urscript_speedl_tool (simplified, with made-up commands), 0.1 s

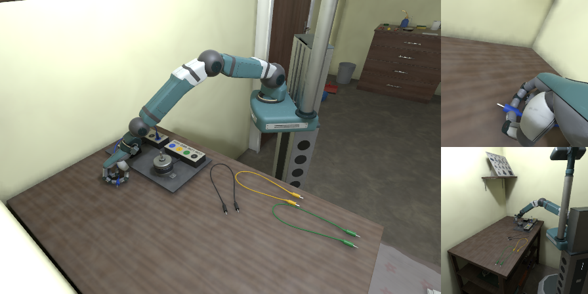R -408 665 671, 6 94 -34, -99 2 -11, 1, tips 19 33 107, 21 55 109, 7 44 66. Base. Camera 667, -1 60 80, 100 2 0

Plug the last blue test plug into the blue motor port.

speedl(in_tool([0.017, -0.034, -0.127, -0.09, -0.18, -0.32]), a=5)
rq_move(255)
set_thumb([0.000, 0.000, 0.000])
set_index([0.000, 0.000, 0.000])
set_middle([0.000, 0.000, 0.000])
set_base([0.000, 0.000, 0.00])
